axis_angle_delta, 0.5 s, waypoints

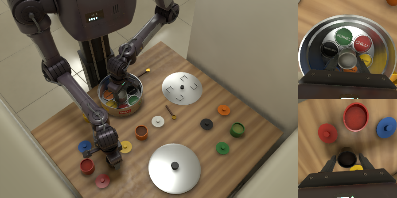R 447 -159 893, -1 0 -100, -100 -4 1, 72. L 174 7 898, 0 0 -100, 50 -87 0, 55. Base. Camera 907 -237 2016, -48 26 -84, 47 88 0

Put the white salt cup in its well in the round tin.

right position: 0.0 0.0 0.1; rotation: -0.21 0.98 -0.01 0.1; gripper: 3.2
left position: -0.1 0.0 0.0; gripper: 7.0
